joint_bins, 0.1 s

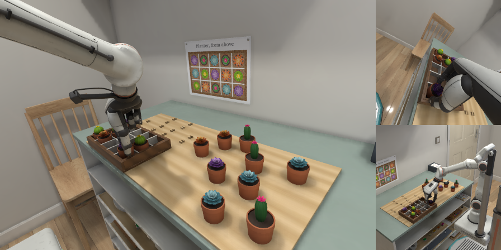R joints -10 -8 126 26 63 -106, 440 197 75, 0 0 -100, 26 97 0, 28, tips 21 32 177, 21 100 178, 9 63 91, -14 59 82, -31 59 74. Torso joints 349. Base. Camera 201 -396 375, 61 70 -39, 72 -68 -10

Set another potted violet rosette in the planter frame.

128 129 129 129 127 127 23 128 128 128 128 128 128 128 128 128 128 128 128 128 128 128 128 128 128 128
